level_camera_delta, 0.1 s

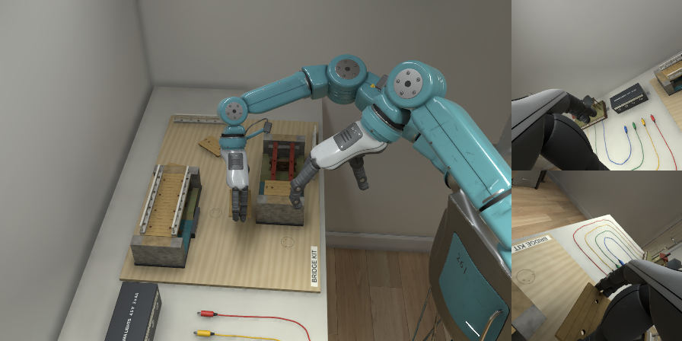R -40 936 883, 0 100 0, 3 0 -100, 85, tips 15 -3 125, 21 97 127, 4 96 125. L 120 618 606, 0 100 0, 97 0 26, 96, tips 15 12 123, 21 -106 124, 4 -106 125. Base. Camera 1909, 0 69 73, 100 0 0

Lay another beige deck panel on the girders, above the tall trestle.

R521462525500515500485t500508501i500498501m500493500 L500500500 B500500500
